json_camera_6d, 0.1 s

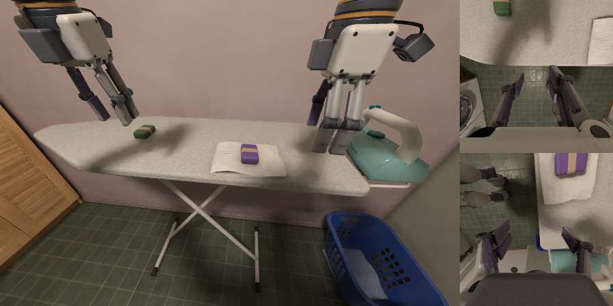R 162 -38 278, 0 82 57, 20 -56 80, 94. L -234 -83 310, 2 71 71, 99 7 -9, 46. Camera 1151, 0 -82 -58
{"right": {"position": [0.162, -0.038, 0.278], "rotation": [-0.979, -0.117, 0.164, 0.202, -0.561, 0.803], "gripper": 0.094}, "left": {"position": [-0.234, -0.083, 0.310], "rotation": [0.109, -0.703, 0.703, 0.994, 0.066, -0.088], "gripper": 0.046}}

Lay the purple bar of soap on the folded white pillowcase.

{"done": true}
